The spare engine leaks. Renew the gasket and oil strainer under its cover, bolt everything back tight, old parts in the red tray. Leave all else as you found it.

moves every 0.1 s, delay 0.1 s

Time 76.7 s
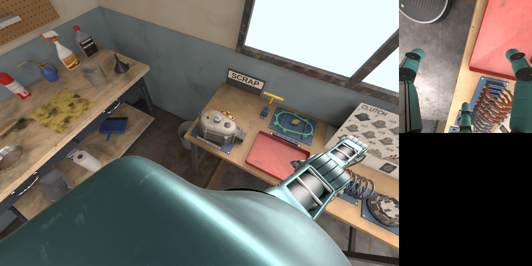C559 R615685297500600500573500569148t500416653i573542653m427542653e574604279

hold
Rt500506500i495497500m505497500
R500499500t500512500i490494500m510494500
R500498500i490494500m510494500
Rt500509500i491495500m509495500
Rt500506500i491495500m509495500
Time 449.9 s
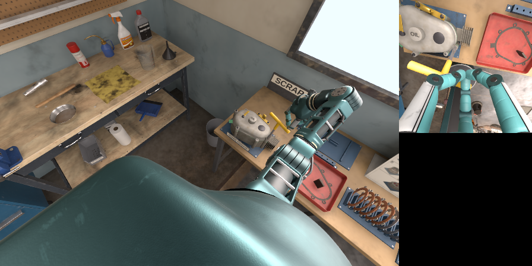C559 R598652348500600501544501410000t500492652i507504652m493504653e559614289

R464500523
R476501536
R494500542
R513500540
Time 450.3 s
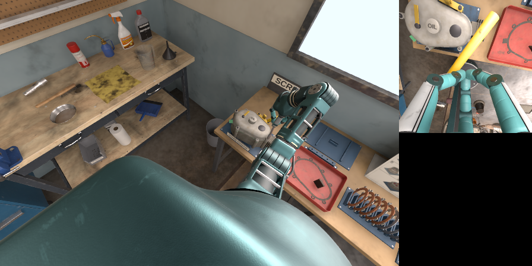C559 R584652355500600500544500410000t500492652i507504652m493504653e552618293

R525500530
R532500515
R534500504
R534499491
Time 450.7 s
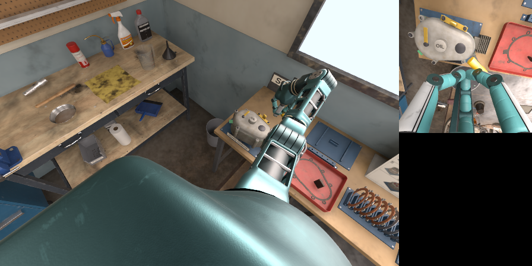C559 R592652367500600499544500410000t500492652i507504652m493504653e558601301

R532499477
R523501469
R510501468
R502500476
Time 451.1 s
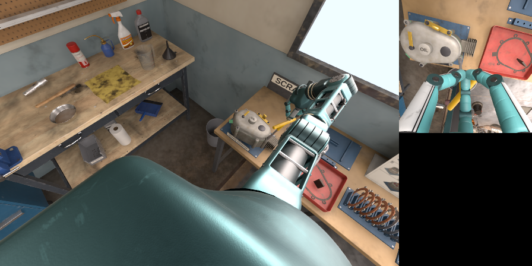C559 R604652360500600500544500410000t500492652i507504652m493504653e565596298

R499500488
hold
hold
R500501499
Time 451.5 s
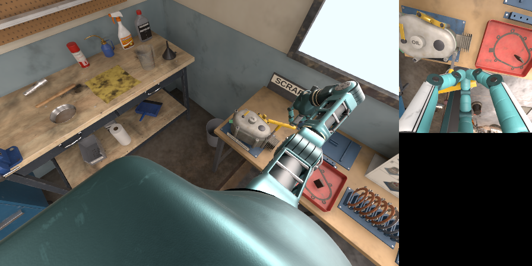C559 R605652354500600501544501410000t500492652i507504652m493504652e564604294

R497501494
R495500489
R497492493m504498498
R499484501t500503498i496498498m503498498
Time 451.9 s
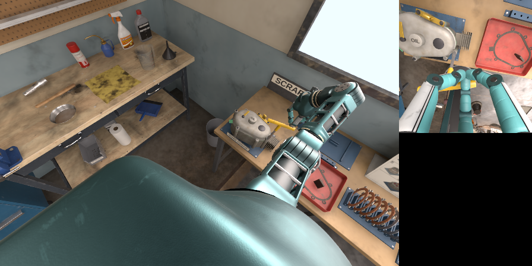C559 R603652352500600500544500410000t500492652i507504652m494504652e563607292

R490485513500504500500t500492501i505503500m494504501
R479491522500508500500t500472502i522513502m476514502
R472496527500511500500t500460501i532519501m465520501
R473496526500510500500t500468499i529517500m469518500
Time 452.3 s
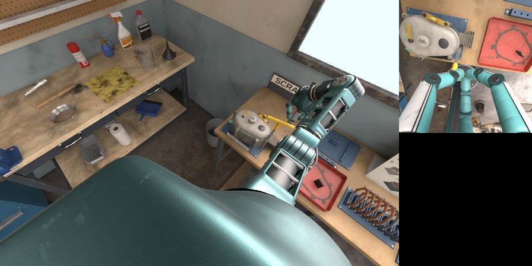C559 R599647356500600500539500408012t500484653i512507653m488507653e561606295

R482497516500506500500t500482498
Rm493504499
R500500499t500499500m498501499
R502501499500500500500m500500499
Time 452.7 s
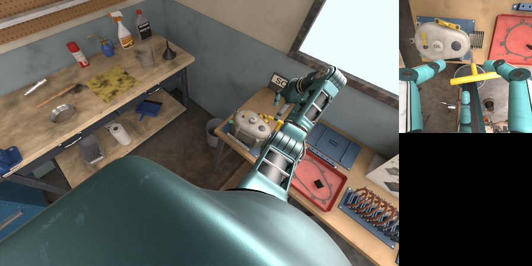C559 R592646363500600500530500405078t500451652i540523653m458524653e557608298

hold
hold
Rm501500500
R499499500t500501500
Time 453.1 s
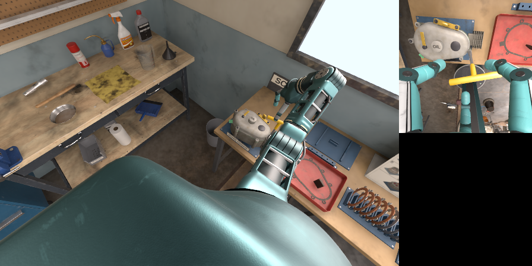C559 R592646363500600500530500405079t500452653i541523653m458524653e556608298

R500500494500493500500
R501501486500480500500
R502501479500469500500
R501501478500465500500
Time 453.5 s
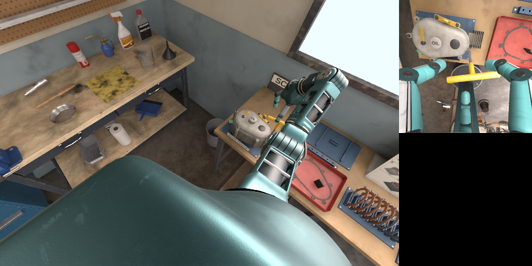C559 R592646360500600500542500409078t500452653i541523653m459524653e557608297

R500501477501467499500
R500501477504470497500
R500506482503477498500
R500514491498485501500
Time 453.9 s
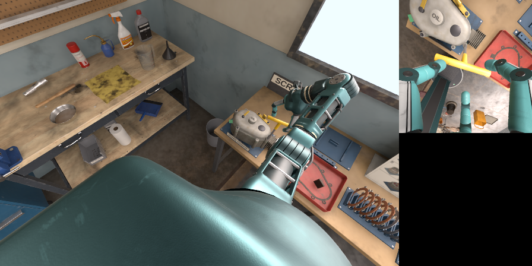C559 R592646351503600503579500438078t500453653i541523653m459524653e560609294

R500518499495492503500
R500519501496497502500
R500515504498506501500
R501507508500518500500
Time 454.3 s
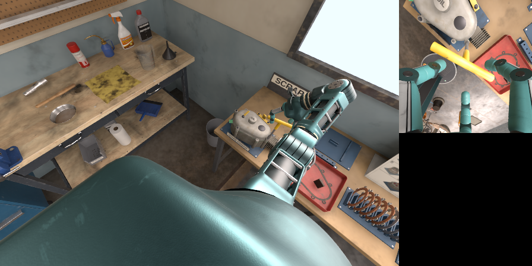C559 R592653349500600500587500451078t500453653i541523653m459524653e561607294

R500501508500526500500
R497499505500528500500
R495500503500529499500
R495500503501529499500
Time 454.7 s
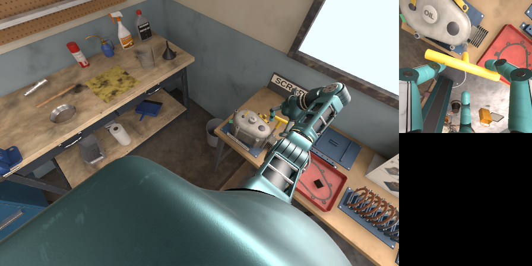C559 R592655351500600500568500426078t500453653i541524653m459524653e559611293

R495500503500529500500
R496500503500529500500
R496500504500529500500
R496500504500529500500i498499500
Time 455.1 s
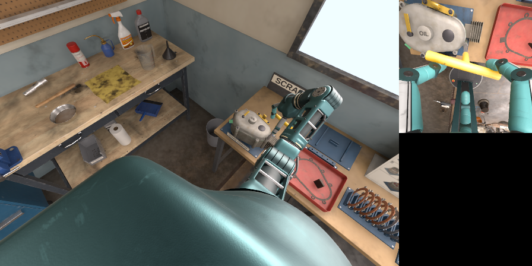C559 R590655353500600500532500405078t500454652i542524653m459524653e553619290

R497500505500529500500i497498500
R498500505500530499500t500498500
R499500505500530499500t500497500i495497499
R499500505500530500500
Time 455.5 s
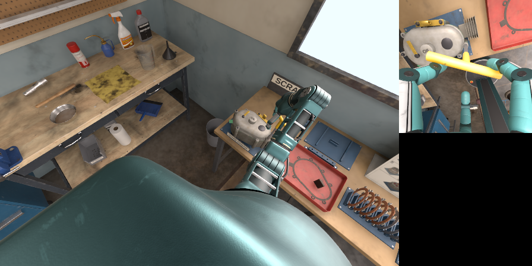C559 R589655355500600500492500400079t500455652i544525653m459524653e548623290

R500499504500524500500t500496500i494496499
R500499502500513500500i493496499
Rt500495501i492495499
Rt500494501i491495499
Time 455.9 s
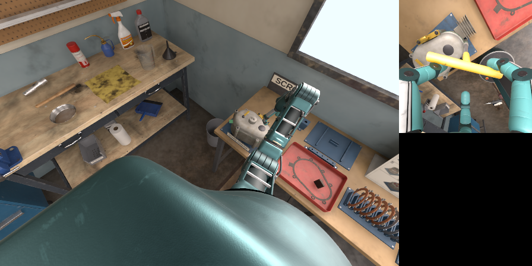C559 R588655356500600500463500407079t500455652i544526653m459524653e545624291

hold
R502500498500495500500t500491500i493496499m498501500
R502500496499483500500t500491500
R502496495499477500500t500491500
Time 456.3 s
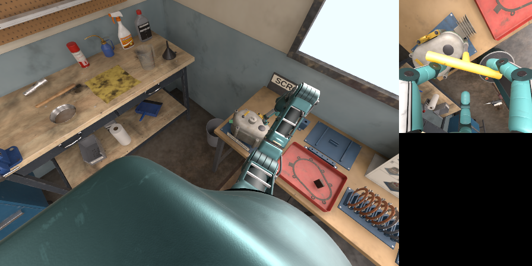C559 R588655356500600500466500406079t500453653i542525653m459524653e546624291

R502490496500480500500
R501484497500488500500t500501500i502501500
R500480499500495500500t500504500i505503501
R502482502500491499500i503502501m502499500
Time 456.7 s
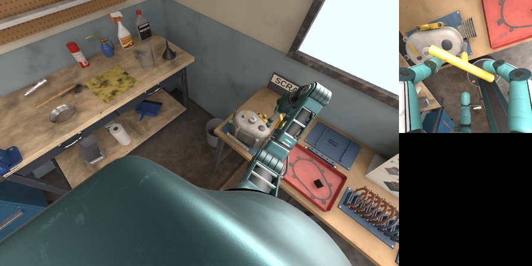C559 R589651354501600500493500400082t500445653i538522652m457525653e549622291

R506490504500478498500t500505500
R510497506500468497500t500501500i499499500m501499500
R513500506500464496500t500508499i490494498m510494498
R513499506500464496500t500502500i500500499m501500500
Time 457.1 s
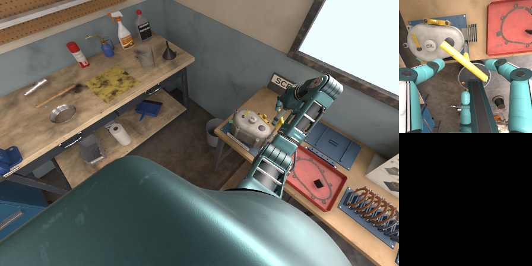C559 R591646356504600500521499402080t500450653i541524653m458524653e554616293

R512499506500464496500t500507499i494496499m507496499
R512499506500463495500t500499500i505503501m496502501
R511499506500463495500
R509503505500471497500
